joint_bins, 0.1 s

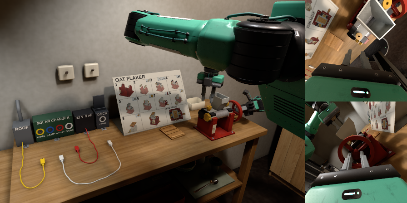R joints 37 39 -62 65 -27 78 -80, 556 -167 957, -17 99 1, 80 14 -58, 25. L joints 93 23 -108 106 87 -72 -147, 519 41 1061, 1 -1 -100, -77 -64 0, 29. Torso joints 811. Base. Camera -281 598 1447, 86 -31 -40, -32 -95 3

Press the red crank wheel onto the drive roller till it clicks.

128 128 128 128 128 128 128 98 128 128 128 128 128 128 128 67 128 128 128 128
